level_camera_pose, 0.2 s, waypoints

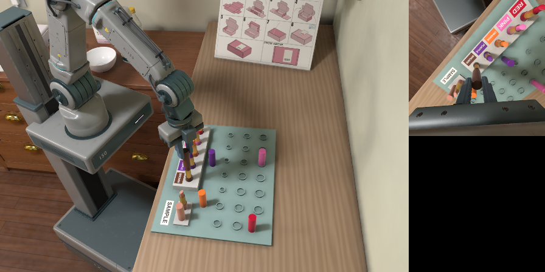R -102 757 666, 0 100 0, 78 0 63, 20. Camera 912, -5 72 69, 100 6 0
R474689417500600500578500563020

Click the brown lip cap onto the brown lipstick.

R474693417500600500578500563000
